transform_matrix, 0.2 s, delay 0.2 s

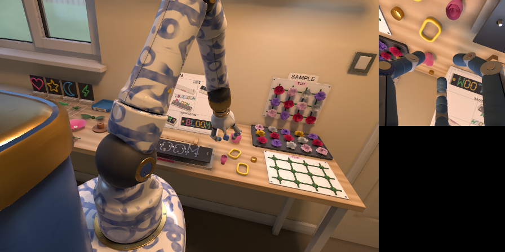R 525 -191 119, 47 -20 -86, 30 95 -5, 47, tips 0 -37 147, 24 14 147, -25 14 147. Base. Camera -232 -161 550, 87 14 -48, 20 -98 8
matrix: -0.832 0.303 0.465 0.525 0.237 0.952 -0.196 -0.191 -0.502 -0.053 -0.863 0.119; gripper: 0.047; thumb: 0.000 -0.037 0.147; index: 0.024 0.014 0.147; middle: -0.025 0.014 0.147
base: 0.000 0.000 0.000

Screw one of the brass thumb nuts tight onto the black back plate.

matrix: -0.928 -0.065 0.366 0.535 -0.154 0.963 -0.221 -0.270 -0.338 -0.262 -0.904 0.118; gripper: 0.033; thumb: 0.000 -0.026 0.147; index: 0.022 0.013 0.147; middle: -0.022 0.013 0.147
